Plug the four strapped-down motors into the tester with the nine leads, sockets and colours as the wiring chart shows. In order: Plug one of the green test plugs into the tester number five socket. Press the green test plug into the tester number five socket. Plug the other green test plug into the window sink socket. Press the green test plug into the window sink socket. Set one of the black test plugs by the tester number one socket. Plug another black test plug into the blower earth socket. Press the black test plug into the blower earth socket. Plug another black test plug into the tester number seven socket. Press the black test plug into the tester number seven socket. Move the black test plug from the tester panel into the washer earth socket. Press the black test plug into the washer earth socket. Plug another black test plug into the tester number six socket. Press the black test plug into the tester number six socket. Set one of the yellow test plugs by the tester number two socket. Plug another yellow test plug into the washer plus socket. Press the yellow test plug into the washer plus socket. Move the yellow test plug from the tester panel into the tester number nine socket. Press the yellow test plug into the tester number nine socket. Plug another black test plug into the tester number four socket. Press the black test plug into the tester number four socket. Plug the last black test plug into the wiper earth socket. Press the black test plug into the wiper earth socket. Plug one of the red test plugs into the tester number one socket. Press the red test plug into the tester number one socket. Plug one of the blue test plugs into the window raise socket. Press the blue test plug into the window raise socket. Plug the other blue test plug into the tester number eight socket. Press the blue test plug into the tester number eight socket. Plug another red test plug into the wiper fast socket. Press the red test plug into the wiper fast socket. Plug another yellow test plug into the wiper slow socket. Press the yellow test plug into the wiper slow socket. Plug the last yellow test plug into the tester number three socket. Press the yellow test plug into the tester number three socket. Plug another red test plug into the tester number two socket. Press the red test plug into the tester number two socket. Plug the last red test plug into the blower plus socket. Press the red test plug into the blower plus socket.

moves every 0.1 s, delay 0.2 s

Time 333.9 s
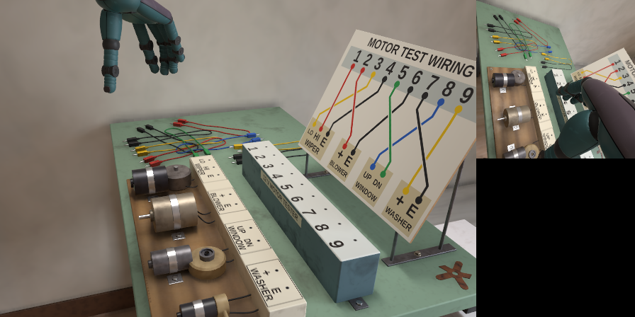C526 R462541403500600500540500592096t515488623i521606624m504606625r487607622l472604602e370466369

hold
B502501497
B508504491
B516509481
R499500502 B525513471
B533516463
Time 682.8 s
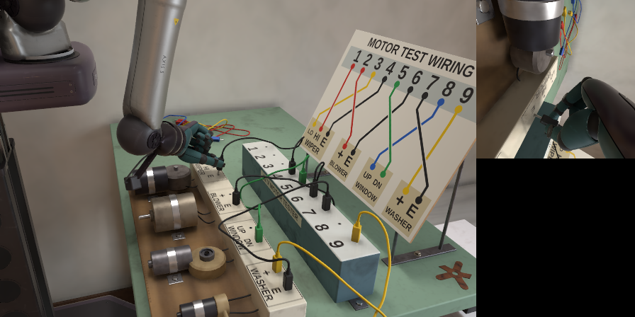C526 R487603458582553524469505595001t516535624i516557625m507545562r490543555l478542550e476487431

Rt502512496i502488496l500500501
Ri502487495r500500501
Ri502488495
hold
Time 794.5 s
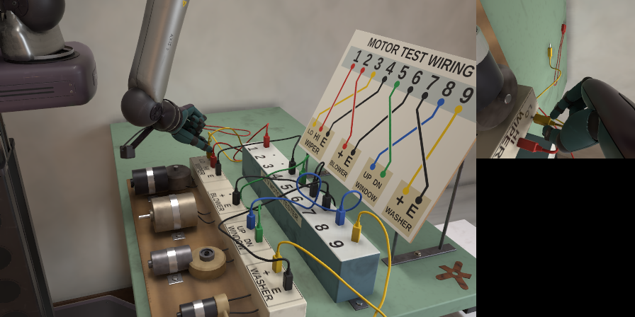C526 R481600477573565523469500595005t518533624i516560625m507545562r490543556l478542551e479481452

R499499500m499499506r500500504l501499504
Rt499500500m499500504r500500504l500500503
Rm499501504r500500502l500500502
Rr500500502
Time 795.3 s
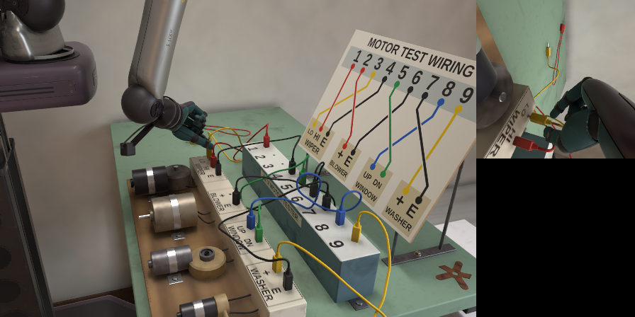C526 R481600477573565523469500595003t515534624i516560626m506544573r490541565l479539559e479481452

Rt500504500i501494500
Ri501496500
Rt500506498i501491497
Rt501514495i502484494m500500497r500500497l500500498
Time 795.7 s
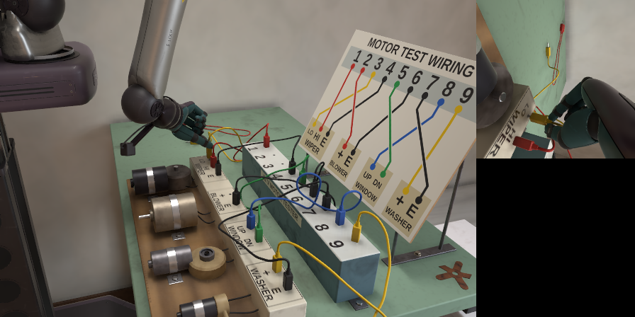C526 R481600477573565523469500595000t515537625i516555627m506544574r490540566l479539559e479480452

Rt502520493i504479492
Rt502519493i504480492m500500497r500500497l501500497
R499501499m500500497r500500497l501501497
R500503499t502519493i504480492m500500497r500500497
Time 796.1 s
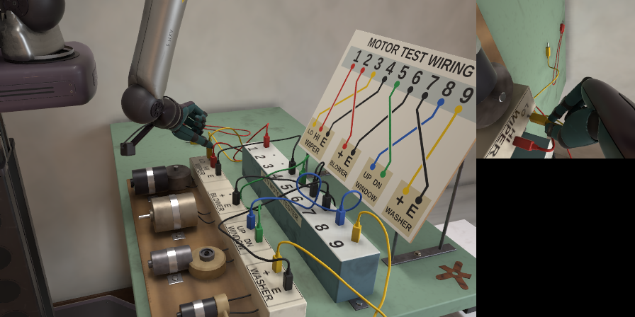C526 R481600477573565523469500595000t515538625i516553626m506544571r490540564l479539558e479480452

R500506499m500500497r500500497l500500498
R500508500m500500497r500500497l500500498
R500509500
R500510499m500500497r500501497l500501498
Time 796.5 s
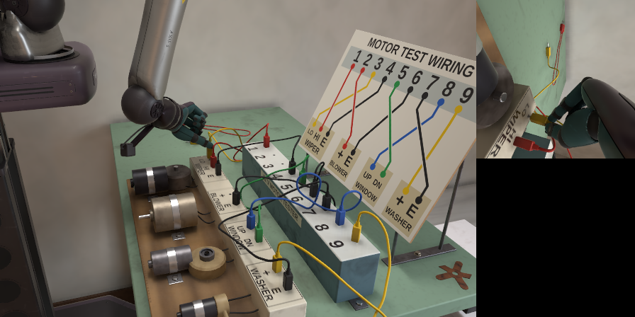C526 R481600477573564524469500595000t514538625i516553626m506544568r490540560l479539555e479482452

R500511498
R501511498m500500497l500501498
R501510498
R501510499499500500500m500501498r499501499l500501499
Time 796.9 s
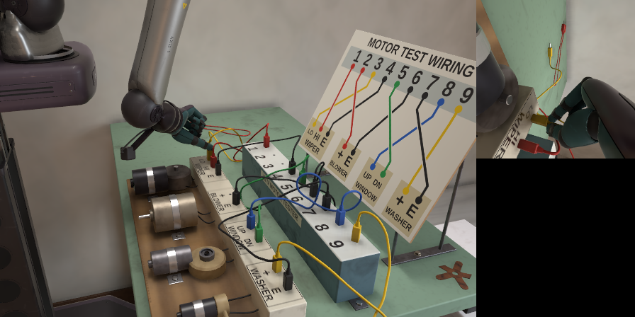C526 R481602477573564524469499595000t512538624i516553626m506544565r490541557l479540552e480484452

hold
hold
Rr500502499
hold
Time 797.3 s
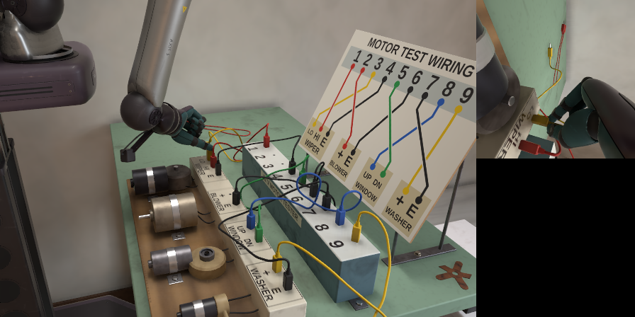C526 R481602477574563524469499595000t512538624i516554626m506545563r490542556l478541551e480485451

hold
R501505499t505516494i504482493m500500501r500500501
R500502500t504507497i501493497m500499505l500500503
R500500500t503496500i499505499m500501507r500499505l501498507
R499499500t503492500i499510499m500499509r500498506l500499505
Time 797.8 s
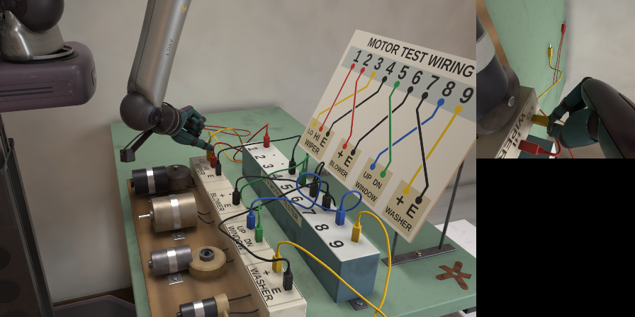C526 R481602477574563524469499595000t512538624i516554626m506545564r490543557l478541551e480484451

Rt503492500i499511499m500499507l500499503
R498498500l500500502
R498498500t500498500i499503500r500500502
R497496499r500500502
